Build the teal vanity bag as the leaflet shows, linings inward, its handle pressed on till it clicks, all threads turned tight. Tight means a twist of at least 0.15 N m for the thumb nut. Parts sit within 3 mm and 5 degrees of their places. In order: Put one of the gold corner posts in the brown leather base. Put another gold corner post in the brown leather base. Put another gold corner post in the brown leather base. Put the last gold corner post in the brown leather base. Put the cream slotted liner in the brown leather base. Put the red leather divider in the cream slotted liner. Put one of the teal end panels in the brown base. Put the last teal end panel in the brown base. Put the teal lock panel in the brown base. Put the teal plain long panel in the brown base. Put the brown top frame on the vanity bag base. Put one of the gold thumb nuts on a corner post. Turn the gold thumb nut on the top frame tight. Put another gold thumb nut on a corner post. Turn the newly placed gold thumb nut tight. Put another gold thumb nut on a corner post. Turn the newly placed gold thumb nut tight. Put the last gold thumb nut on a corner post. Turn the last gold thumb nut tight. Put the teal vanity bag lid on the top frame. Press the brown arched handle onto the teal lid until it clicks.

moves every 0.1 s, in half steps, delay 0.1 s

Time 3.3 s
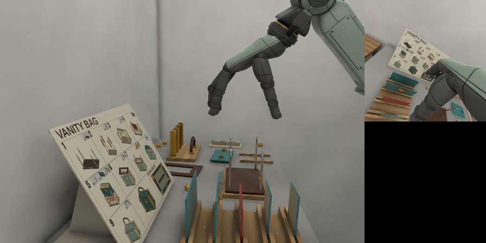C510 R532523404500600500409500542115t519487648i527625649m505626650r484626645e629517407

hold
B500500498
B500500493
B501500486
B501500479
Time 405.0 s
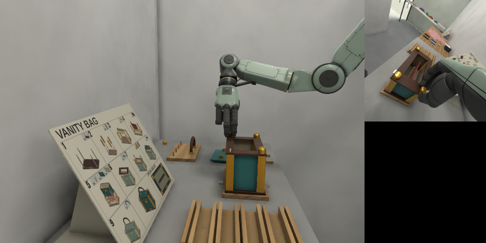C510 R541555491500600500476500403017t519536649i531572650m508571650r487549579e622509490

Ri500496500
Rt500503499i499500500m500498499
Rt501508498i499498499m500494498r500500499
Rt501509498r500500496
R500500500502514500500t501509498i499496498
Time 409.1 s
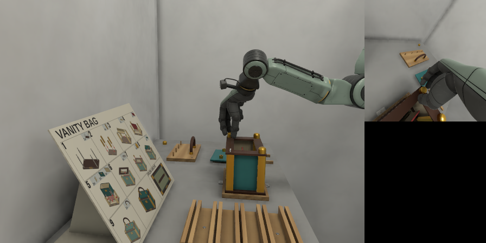C510 R541555491501600500461501592029t519531648i531578649m508581649r487550572e641520468

R500500500500426500500r500499506
R500500500500430502500t500501500m500499500r500499505
R502500500500432502500
R502500500500434502500
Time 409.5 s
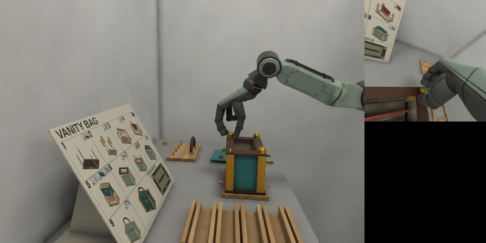C510 R541555491501600500418500557027t519533648i531579649m508580650r487549579e651523471

R500502500498434501500
R500500502498436500500
R500500502498436500500
R500500500498436500500
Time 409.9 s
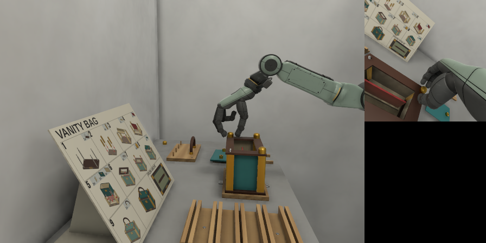C510 R541555491501600500401501510027t519533648i531579649m508579650r487549580e651523475

R500500500500434500500
R500500502500432500500
R500500502498428500500
R500500500498426500500
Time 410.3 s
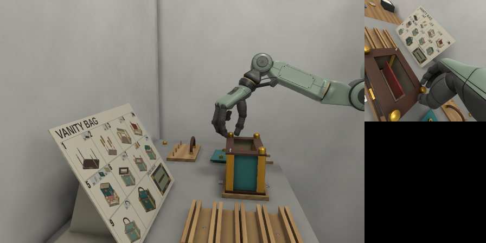C510 R541555491500600501409501459027t519533648i531579649m508579650r487549580e643520481

R500500500498422500500
R500500500499418498500
R500500500500416498500
R500500502500422498500
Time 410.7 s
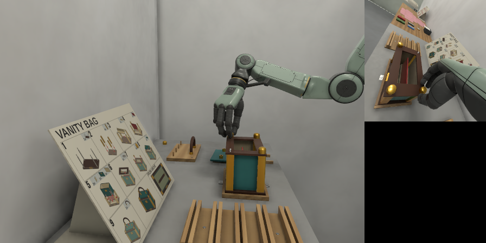C510 R541555491500600501442500419027t519533648i531579649m508579650r487549580e633515486

R500498500499452498500
hold
hold
hold
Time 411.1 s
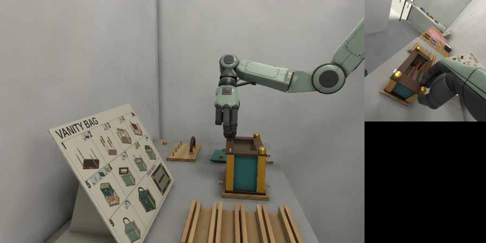C510 R541555491500600500476500403027t519533648i531579649m508579650r487549580e623509490

Rt500501500m500498500
Rt500504500i500497500m500495500
Rt500504500
Rt500504500i500497500m500495500
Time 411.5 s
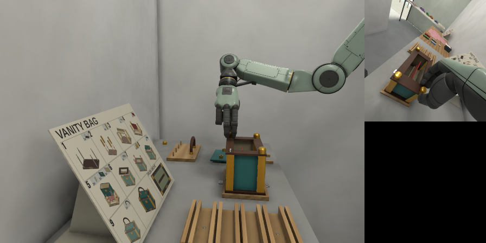C510 R541555491500600500476500403025t520534648i531579649m508577650r487549580e623509490

Rt500504500i500496500m500495500
Rt500499500m500495500
Ri500496500m500495500
Ri500496501m500500499
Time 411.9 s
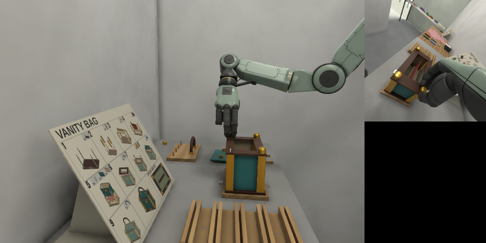C510 R541555491500600500476500403017t519537649i531574650m508572650r487549580e622509490

Ri500496500m500501499
Ri500495500
Rt500502500i500498499m500499500
Rt501506499i499497499m500497499r500500499
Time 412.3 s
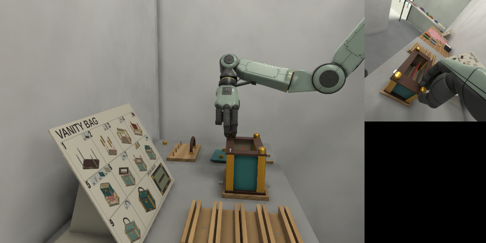C510 R541555491500600500476500403016t519536649i531570650m508572650r487549580e623509490

Rt501508498i499496498m500496499r500500496
hold
R500500502500508500500t500508498i499495499m499496499r500500496
R500500500500540500500t500509498i499494498m499495498r500500497
R500500500500572500500t501510498r500500497
